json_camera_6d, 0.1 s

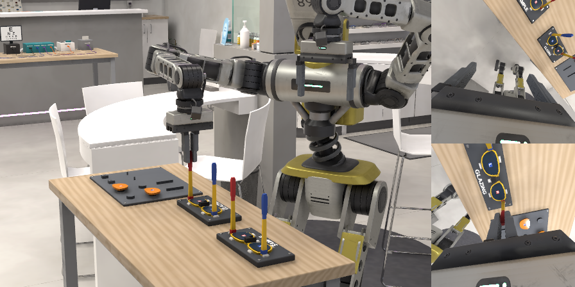R -65 36 1844, 0 97 23, -89 11 -44, 9. L 254 -117 1668, 0 97 23, -86 -11 49, 110. Camera 583, 0 -97 -23
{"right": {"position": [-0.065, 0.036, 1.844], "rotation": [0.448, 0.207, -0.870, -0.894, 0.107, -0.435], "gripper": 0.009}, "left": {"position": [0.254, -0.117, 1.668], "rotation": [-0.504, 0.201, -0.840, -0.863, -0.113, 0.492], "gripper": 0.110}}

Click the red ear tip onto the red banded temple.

{"right": {"position": [-0.065, 0.036, 1.844], "rotation": [0.448, 0.208, -0.869, -0.894, 0.107, -0.435], "gripper": 0.026}, "left": {"position": [0.254, -0.117, 1.669], "rotation": [-0.503, 0.201, -0.841, -0.864, -0.113, 0.490], "gripper": 0.110}}
